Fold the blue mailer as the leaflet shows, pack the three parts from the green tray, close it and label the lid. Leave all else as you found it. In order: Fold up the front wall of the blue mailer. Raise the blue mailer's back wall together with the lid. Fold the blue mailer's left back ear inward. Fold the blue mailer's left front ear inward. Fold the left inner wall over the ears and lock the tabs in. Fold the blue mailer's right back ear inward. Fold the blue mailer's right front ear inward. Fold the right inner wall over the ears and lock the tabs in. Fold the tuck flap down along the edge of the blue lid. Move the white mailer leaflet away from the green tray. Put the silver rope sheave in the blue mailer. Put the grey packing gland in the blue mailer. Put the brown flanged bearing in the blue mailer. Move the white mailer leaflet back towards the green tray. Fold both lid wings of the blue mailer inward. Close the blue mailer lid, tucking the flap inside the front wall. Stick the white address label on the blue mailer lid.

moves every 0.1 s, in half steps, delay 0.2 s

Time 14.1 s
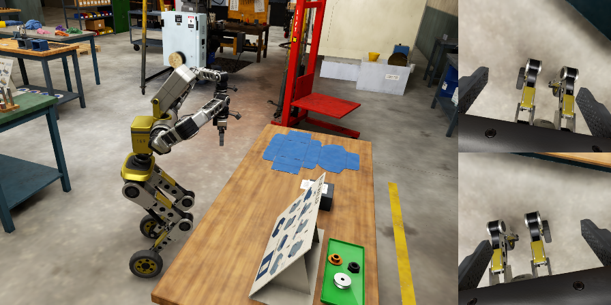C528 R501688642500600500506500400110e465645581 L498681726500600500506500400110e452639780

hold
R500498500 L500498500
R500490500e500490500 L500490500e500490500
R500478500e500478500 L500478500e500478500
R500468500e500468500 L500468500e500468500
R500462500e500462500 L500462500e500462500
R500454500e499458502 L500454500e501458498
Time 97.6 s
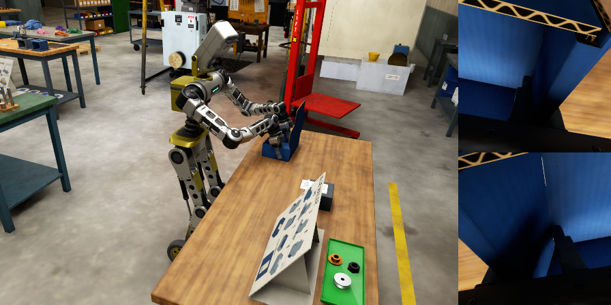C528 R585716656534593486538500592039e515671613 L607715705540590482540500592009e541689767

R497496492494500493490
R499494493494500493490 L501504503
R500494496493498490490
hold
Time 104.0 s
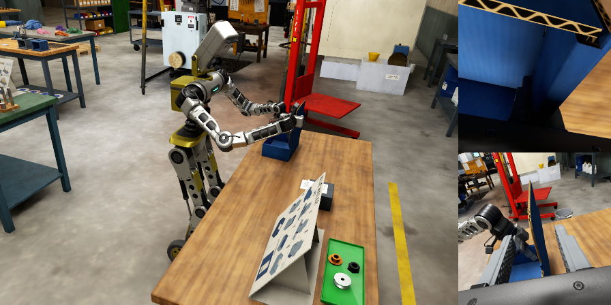C528 R598653655540513591592500460050e508668599 L607715705541590482540500592009e541689767

R502500505500500500461e501500503
R500500500e502500501
hold
hold
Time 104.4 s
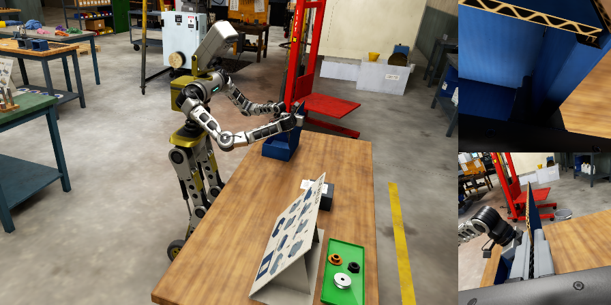C528 R598654657540513591592500460002e508668600 L607715705541590482540500592009e541689767

R500500500497502497500
R497502503492502483500
R490506502485500465500
R484510506474500440500
R479514508464502418500
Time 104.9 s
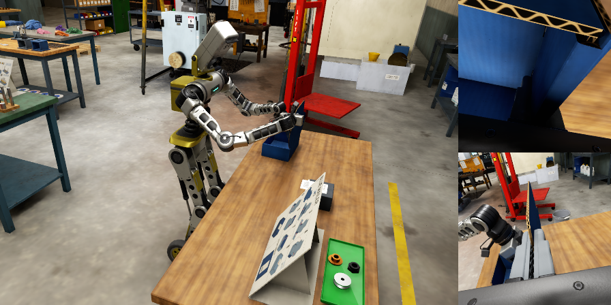C528 R598654658541513590591490460002e507670600 L607715705541590482540500592009e541689767

R478520510458502407500
R482524507457502404500
R487528505457502404500e468550523
R491532505457502404500e473550532
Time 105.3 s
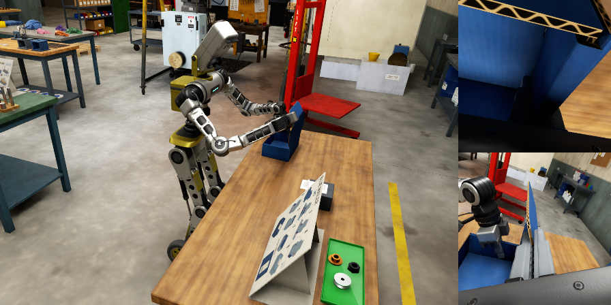C528 R593656659547510587572438468002e501676599 L607715705541590482540500592009e541689767

R497532503459502405500e478544536
R500532500461502411500e484538537
R502526501468502429500
R502518501480502452500
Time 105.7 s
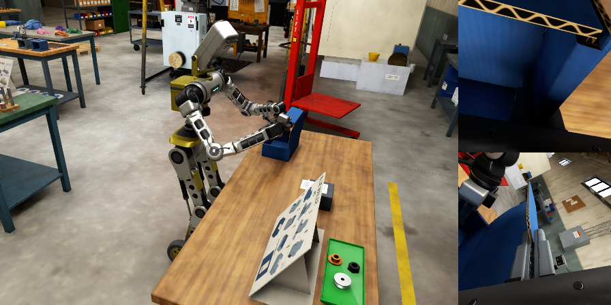C528 R590662661552501585510401495002e495686605 L607715705541589482540500592009e541689767

R503510499489502475500
R503504499497502492540
R503502499500502500540
R500502500500502500536
